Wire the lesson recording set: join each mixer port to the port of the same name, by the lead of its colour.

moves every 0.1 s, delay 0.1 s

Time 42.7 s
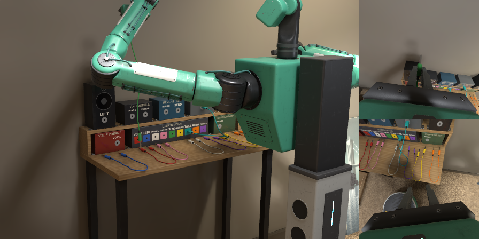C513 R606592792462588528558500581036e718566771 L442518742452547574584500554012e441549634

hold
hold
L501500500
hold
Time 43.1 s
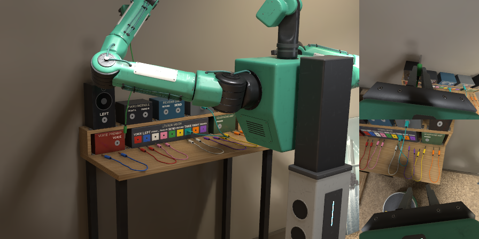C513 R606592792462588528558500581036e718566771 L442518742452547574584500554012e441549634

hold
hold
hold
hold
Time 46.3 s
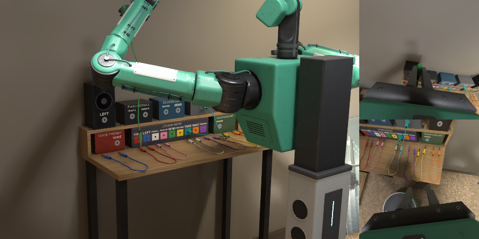C513 R606592792462588528558500581036e718566771 L442518743452547574584500554012e441549635

L501496509
L501496517
L501498523
L501502523
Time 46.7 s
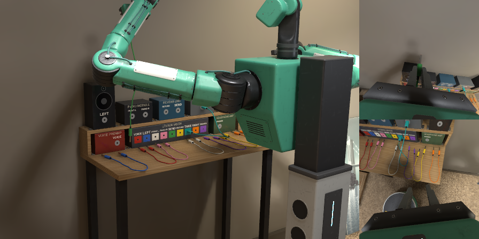C513 R606592792462588528558500581036e718566771 L443517748452547574584500554012e441548639

L500507520500500500500
L500513516499500500500
L500516514499500499500e501502510
L500510517
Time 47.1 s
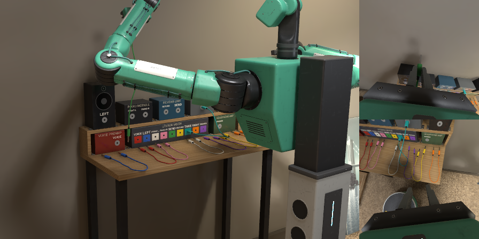C513 R606592792462588528558500581036e718566771 L443522758452548574584500554012e442548646

L501502522500500500500
L501500524
L501502523
L500509518500500500500
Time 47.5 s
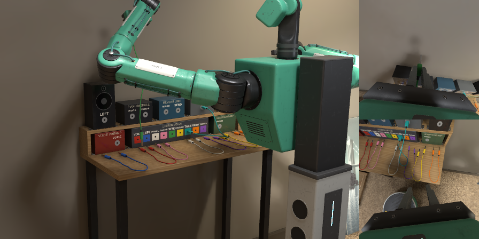C513 R607592792462588528558500581036e718566771 L443524768452549573584500554012e443548654

L500516513499500499500
L500516508
L500512505
L500513502
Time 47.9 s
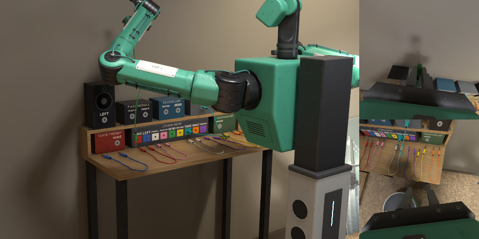C513 R606592792462588528558500581036e718566771 L442530774453550573584500554012e444550658

L501515499
L501517498
L502518496e498506495
L507520490498500498500
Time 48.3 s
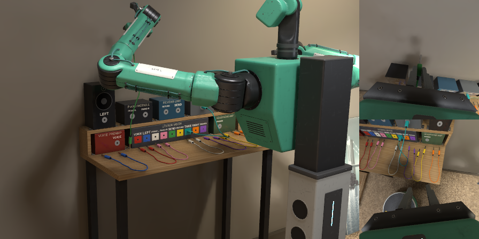C513 R607592792462588528558500581036e718566771 L443537774453550573584500554012e443554658

L512520485496500497500
L510513489
hold
L500500499
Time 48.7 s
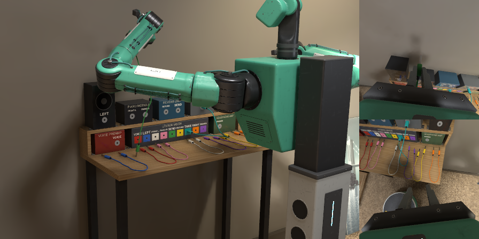C513 R607592792462588528558500581036e718566771 L447544770454553571584500554012e442556654

L500500499
hold
hold
hold
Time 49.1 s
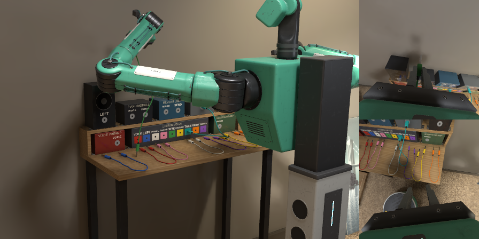C513 R606592792462588528558500581036e718566771 L446545770454554571584500554012e442556654

hold
L508513490497499499500
L517529482495499497500
L520536478495500497500
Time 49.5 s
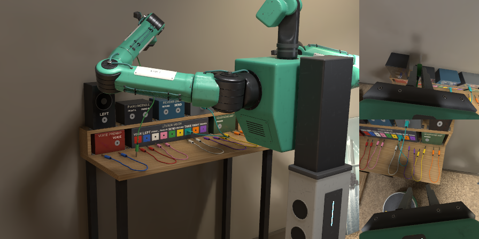C513 R607592792462588528558500581036e718566771 L449549768454556569583501555012e442557653

L520538477495500496500e497510486
L521540480495500496500
L523542485495500497500
L524544493495500497500
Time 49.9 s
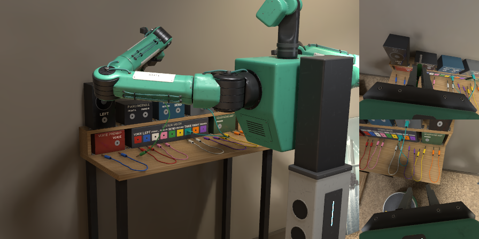C513 R607592792462588528558500581036e718566771 L458566759457563565584500555012e440562647

L525544502495499497500
L526544512497499498500
L525543518498500499500e505516526
L524541521498500499500e507515529
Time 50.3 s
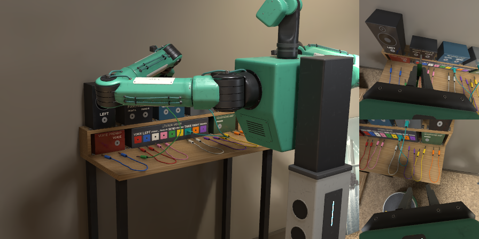C513 R607592792462588528558500581036e718566771 L469587762459569560583500556012e441570653

L524540522498500498500e510518532
L525541523498500498500e511518532
L525541522498500499500
R500499499 L525541522498500499500
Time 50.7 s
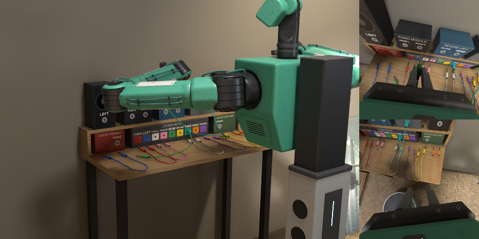C513 R607592792462588528558500581036e718566771 L480605772461572558583500556012e445577666

L524541522498500498500
L524540522
L524540522499500499500e519520528
L524541522498500499500e521519528
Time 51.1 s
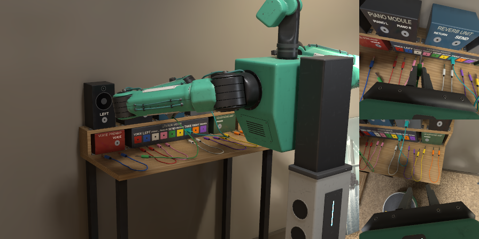C513 R607592792462588528558500581036e718566771 L491624783462574556583500556012e452587679

L524541522498500498500e523520527
L524541522499500498500
L523539521499500499500
L520533518499500499500
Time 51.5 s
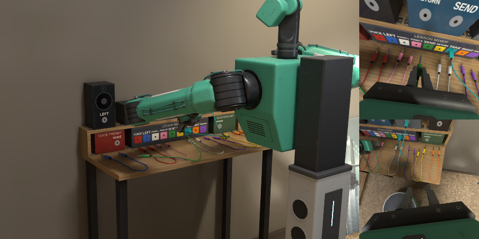C513 R607592793462588528558500581036e718566771 L502643793463576553583500556012e462596691

L516525513499500499500
L508513507
hold
L498499499
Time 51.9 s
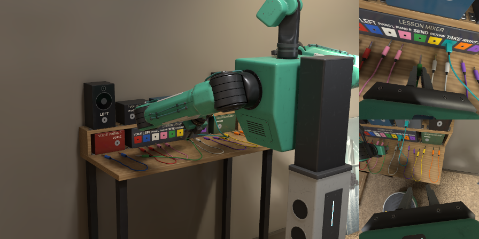C513 R607592793462588528558500581036e718566771 L507652799464577552583501556012e470602697

hold
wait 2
L500498499
hold
L499498499
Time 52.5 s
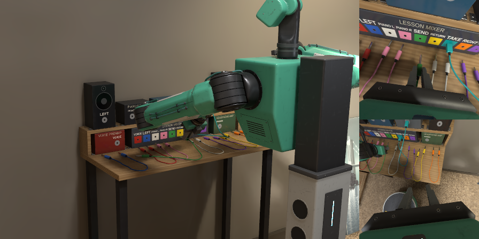C513 R607592792462588528558500581036e718566771 L507652799464577552583500556012e470602697

L499498499
hold
hold
L490498506e499494502
L481497514500500499500
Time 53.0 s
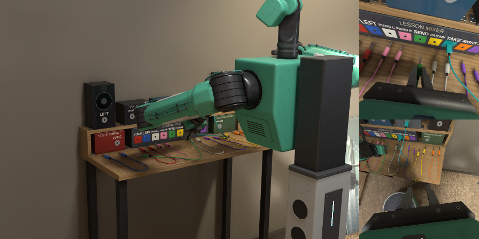C513 R607592792462588528558500581036e718566771 L507652799464577552583500556012e470602697

L480497516
L483497515
L488497511
L493498507
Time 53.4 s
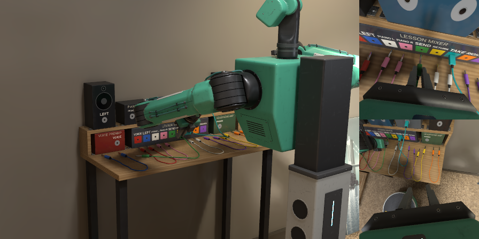C513 R607592793462588528558500581036e718566771 L499651806465578552582500557012e470600699

L496499505
L497499505
L498499502
hold
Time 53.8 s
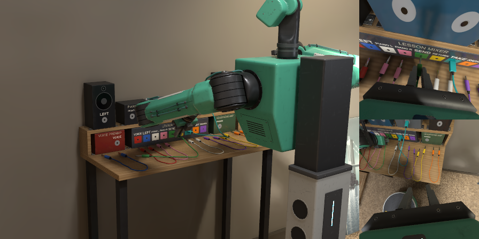C513 R607592792462588528558500581036e718566771 L496651809465578552583500556012e471599700

hold
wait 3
L500500498
hold
hold
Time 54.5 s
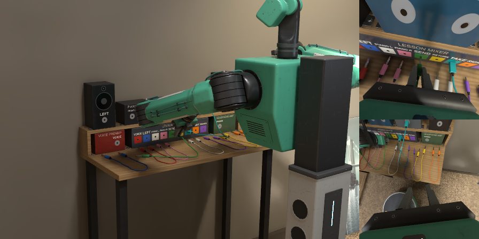C513 R607592792462588528558500581036e718566771 L496651810465578552583500556012e471599700

hold
L497499501
L496499504
L495499505
L495499505e503496505
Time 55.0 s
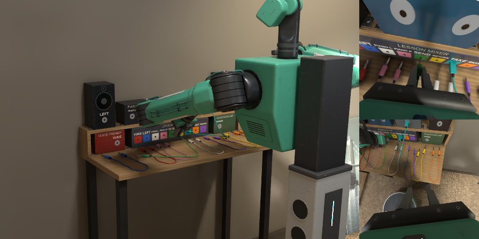C513 R607592792462588528558500581036e718566771 L495651811465578552583500556012e471599700

L494498506
L493498507
L494498507
L492498508
